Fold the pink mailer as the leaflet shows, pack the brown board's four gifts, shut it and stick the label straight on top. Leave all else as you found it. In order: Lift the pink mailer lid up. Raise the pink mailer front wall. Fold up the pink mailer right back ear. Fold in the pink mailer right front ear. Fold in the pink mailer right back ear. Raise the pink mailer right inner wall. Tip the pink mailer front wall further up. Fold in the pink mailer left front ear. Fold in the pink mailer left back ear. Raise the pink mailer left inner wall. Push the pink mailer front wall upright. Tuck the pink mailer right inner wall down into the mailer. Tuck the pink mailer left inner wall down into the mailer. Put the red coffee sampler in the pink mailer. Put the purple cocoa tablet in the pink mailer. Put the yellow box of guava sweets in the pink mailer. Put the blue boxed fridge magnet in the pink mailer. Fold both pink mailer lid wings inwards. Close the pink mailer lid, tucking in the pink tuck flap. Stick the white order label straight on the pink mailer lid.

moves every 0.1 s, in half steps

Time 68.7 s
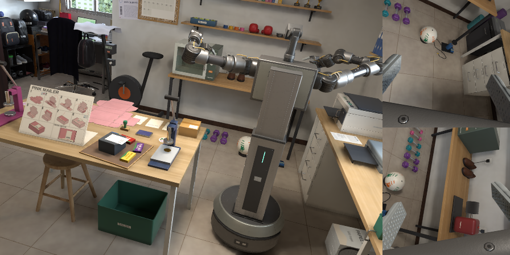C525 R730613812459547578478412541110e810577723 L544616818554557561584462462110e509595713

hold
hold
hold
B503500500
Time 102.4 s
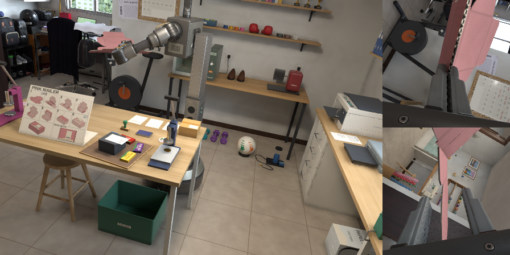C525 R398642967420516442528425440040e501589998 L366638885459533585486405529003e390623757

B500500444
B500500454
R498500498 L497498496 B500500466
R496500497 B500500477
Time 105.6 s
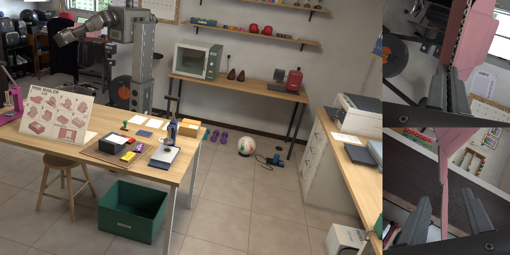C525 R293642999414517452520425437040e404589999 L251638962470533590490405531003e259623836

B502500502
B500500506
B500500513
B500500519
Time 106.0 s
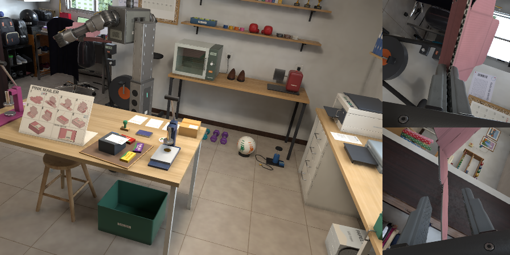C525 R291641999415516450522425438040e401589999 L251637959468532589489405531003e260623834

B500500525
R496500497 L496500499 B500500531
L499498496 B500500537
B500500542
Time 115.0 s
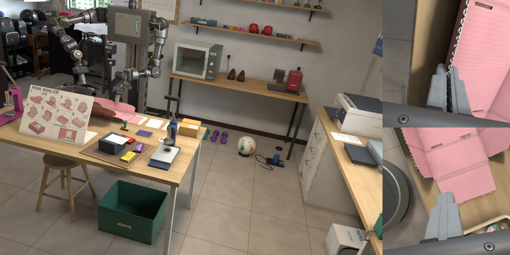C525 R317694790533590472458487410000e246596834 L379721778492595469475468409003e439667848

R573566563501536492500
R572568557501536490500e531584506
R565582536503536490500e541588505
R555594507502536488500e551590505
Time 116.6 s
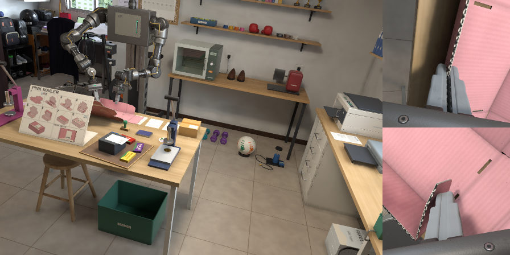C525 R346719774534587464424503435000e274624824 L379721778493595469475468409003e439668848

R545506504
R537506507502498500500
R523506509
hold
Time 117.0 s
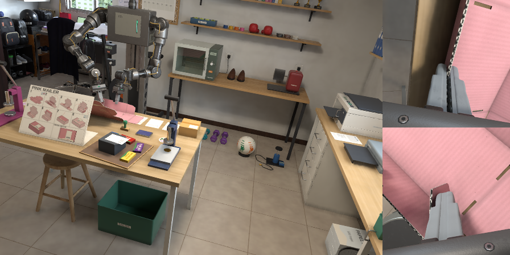C525 R352720775534587466424504435000e279626822 L379721779493595469475468409003e439668848

hold
hold
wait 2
R500502502
hold
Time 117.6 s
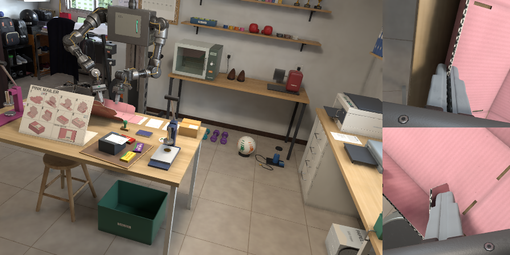C525 R352720775534587466425504435000e279626822 L379721779493595469475468409003e439668848

hold
hold
R478496452515510492500e514482480
R450494412528520486500e526470466
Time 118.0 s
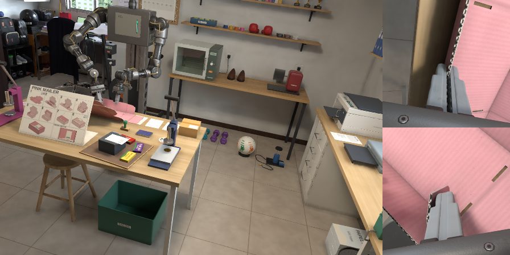C525 R349719769536588470422510438000e280625821 L379721779493595469475468409003e439668848

R415486418530526486500
R388490460523528489500
R371488485507528489500
R371494487493528491500
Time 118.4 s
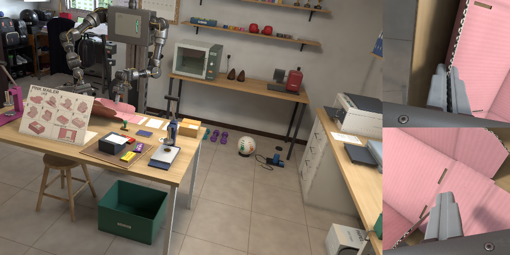C525 R327717761538588473413524457000e274621822 L379721778492595469475468409003e439668848

R390510458477526493500e447514545
R415526422465526493500e488536534
R439538401453526492500e528562527
R452542397447524493500
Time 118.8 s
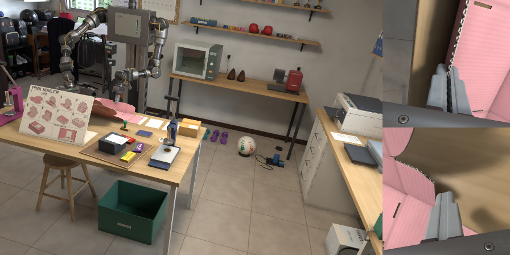C525 R310723745536575444408520467000e270627829 L379721779492595469475468409003e439668848

R483542416461516497500
R515538444482508500500
R542522464
R550510483498500502500
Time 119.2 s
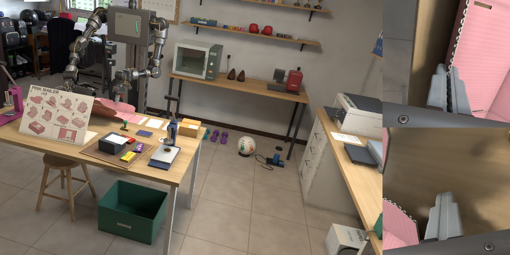C525 R313729734533567434406517470000e290638827 L379721779492595469475468409003e439668848

R540494501503492504500
R525484519507484507500
R522476531509478509500
R531474538511476511500
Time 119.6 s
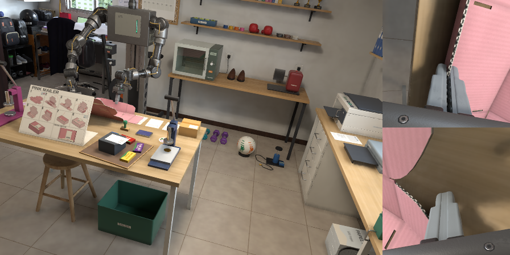C525 R318726739537572441409513460000e285634826 L379721779492595469475468408003e439668849

R543466553511476511500
R549460564511476509500e439452498
R551464554511476509500
R552472529511476509500
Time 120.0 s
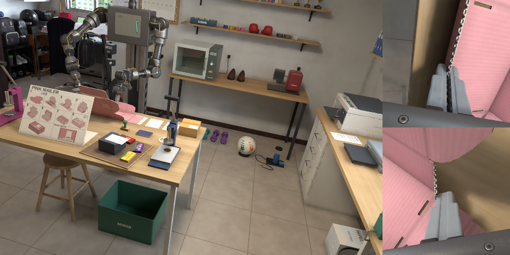C525 R328719750540579453416511446000e274626825 L379721779492595469475468409003e439668849

R559482504511476509500
R563490492511476509500
R558500482511476509500
R549506477511476509500
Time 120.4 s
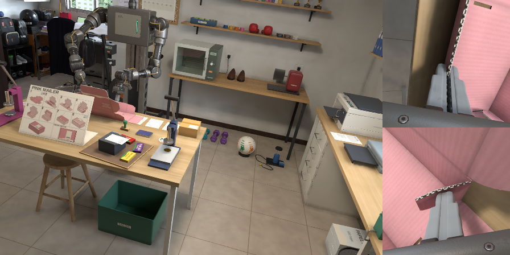C525 R339717748542585467426510433000e284621817 L379721779493595469475468408003e439668848

R537512477511478511500
R527512476509478511500
R516508484507486507500
hold
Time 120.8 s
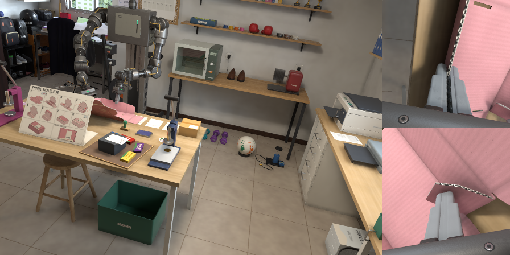C525 R345719744540589477434511425000e303620810 L379721779493595469475468408003e439668848

hold
hold
hold
hold
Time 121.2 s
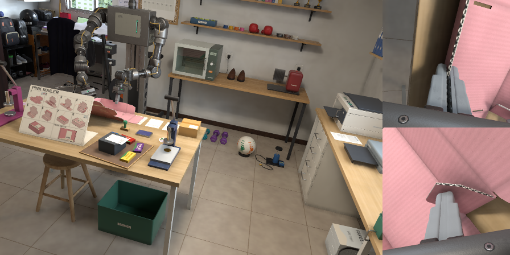C525 R344719744540589477434510425000e304620810 L379721779493595469475468408003e439668848

hold
hold
hold
R499482510491504493500
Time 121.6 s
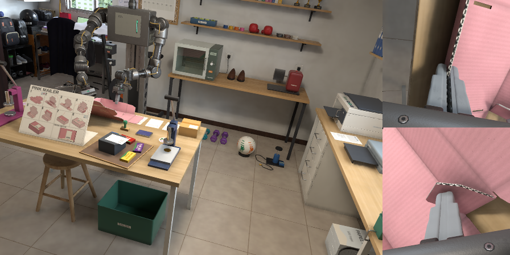C525 R345719744540588476434510426000e304620810 L379721779492595469475468408003e439668849

R496462519480510488500e380504536
R491446521476514485500e368514554
R478446531471514480500e375526575
R456452550468516472500e362536605
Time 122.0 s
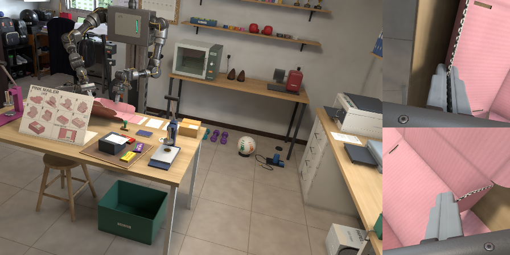C525 R341709750547577457428505431000e279623820 L379721779492595469475468408003e439668849

R434466567472518467540e371534622
R417484577479518464500e390530627
R409496578495516464500e414516612
R409504578511514464500e429500592
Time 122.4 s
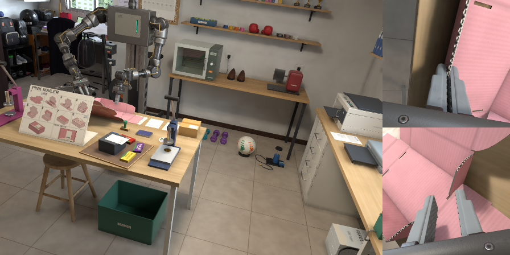C525 R324706766557560444422517440032e256628844 L379721779492595469475468409003e439668849

R415508574526514466500
R420516569539514471500
R435526555547512476500 L502496500
R447542541552512481500 L502488500
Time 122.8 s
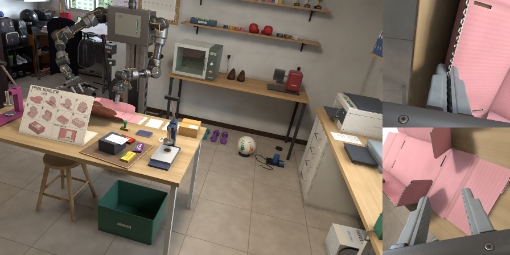C525 R309710779564563455423547457040e246625855 L379720779492595469475468409003e439668849

R465554527552512483500 L500480498
R482562514553512485500 L499476496
R493566505553512489500 L499476496
R500564500553514491500 L499476496
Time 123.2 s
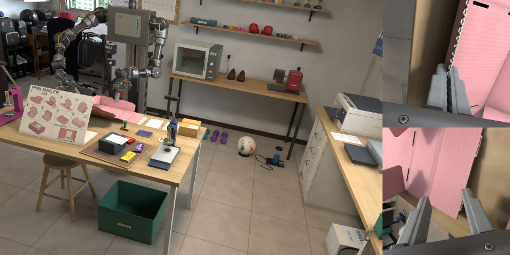C525 R305722782567569475426566486040e253628848 L379715778492595470475469408003e440667847

R510550499542512495500 L499482496
R518530496522506497500
R521512493 L500498500
R522504495
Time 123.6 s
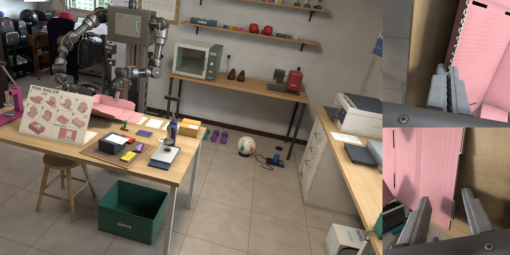C525 R308728781568571482428569499040e263631839 L379714778492595470475469408003e440667845

R528490494 L500506502
R531468492 L502516502
R533448488500500502500e472470500 L502522502
R535440489504502503500 L501524504
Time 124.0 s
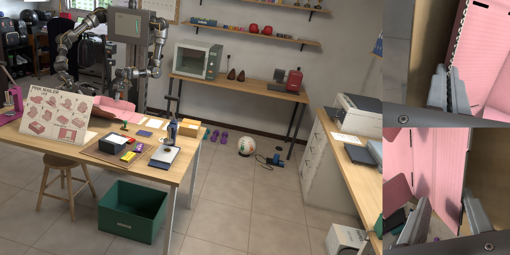C525 R314721779567572482427568499040e260629839 L379717778492595470475469408003e440667847

R541440489509506507500 L499526504
R549442486510508513500 L499526504
R560448482511506519500 L498520502
R570456479514506526500
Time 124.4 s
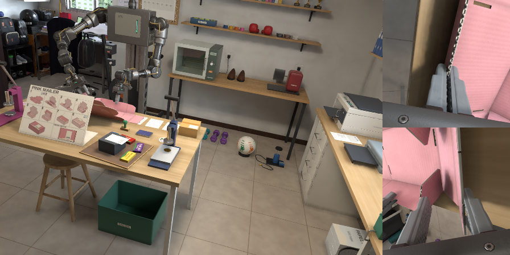C525 R324709776557581484419559509041e258623836 L379721779493595469476468408003e439668848

R578464476517508536500
R578478478518508546500
R564486480519508552490e616462398
R550492483519508552500
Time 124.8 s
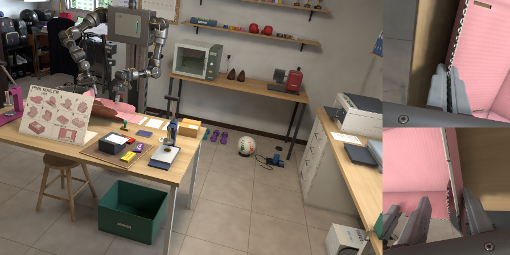C525 R338705772527596493406528519040e275617819 L379721779493595469475468408003e439668848

R542498484516508548500
R539500487512508543500
R527484490508506533500
R508456497504504518500
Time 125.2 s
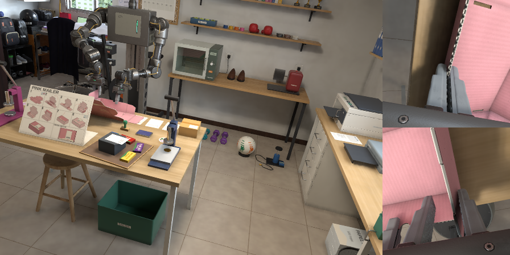C525 R345702770501600500403501526030e300612807 L379721779492595469475468408003e439668848

R490436501e490454485
R476432505e466444488
R476446505e469454492
R488474504
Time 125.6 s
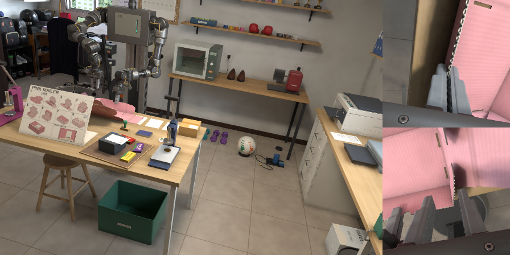C525 R341690771500600500403500526030e296602804 L379721779492595469475468409003e439668849

hold
hold
hold
L502502500
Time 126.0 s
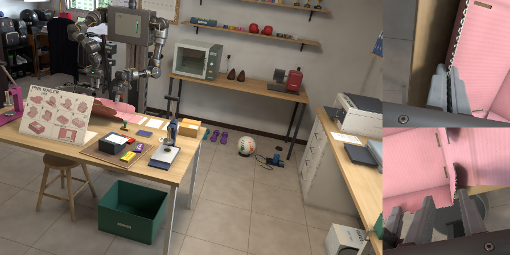C525 R341690771500600500403500526030e296602804 L379721779492595469475468409003e439668849

R500502502498498498530 L502504502498500500500
R516510514490480483500 L503508508476500505500
R532518528480460468500 L506514517453500512500e578504510
R539522539469450464500 L507520525442500516500e575502516
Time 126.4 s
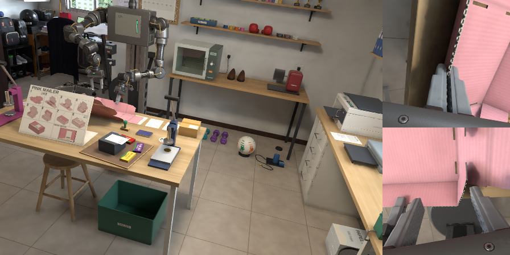C525 R346693775515599492401515507060e287605808 L380722781486585448478447418003e448668850

R544522541463450466500 L507522525443500513528
R546524544458450473500 L504516518465500509500
R550526544453450482500 L503506510
R550530544451450494500e471550544 L509484511
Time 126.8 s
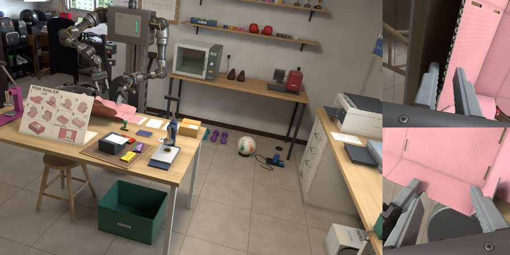C525 R355698784536589473410526466060e273615819 L381724784482570431481429432027e454669854

R550532544451452508500 L515460522
R545538538454454522500 L523440523
R538544531458456534500 L532428512
R527550519465456541500 L554438493503498508500
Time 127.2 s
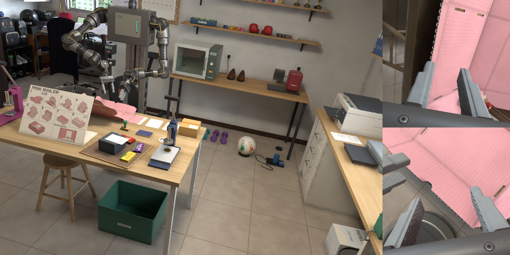C525 R363706791532585457425495434060e277624822 L386711787482571432482430431031e459668855

R519552510470458548500e571514473 L578458476506494517470
R514552502475460552500e584506467 L594466465509492521500
R512548498479460553500 L596466463509494523500
R508548499485460554500 L595466467509494523500
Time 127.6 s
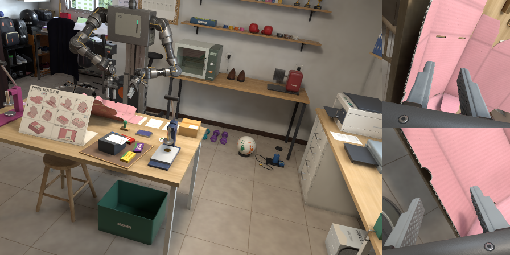C525 R366717791515585450456460419060e293626817 L405704781475572435495432427031e482661853

R504546499489462552500 L591466470509496523500
R499538490493476535500 L591464470509496523500
R493526477494492515500 L585470473511496521500
R491518475493500505500 L556482483508496513500
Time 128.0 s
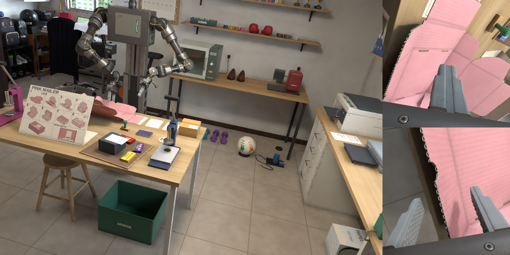C525 R366724788504584446478448417060e306628815 L423698775467571438508437423000e505647849

R491506479492500501500 L519494493
R494490485e503488492 L500498500
R494478487498500500491
R496478486502500500500
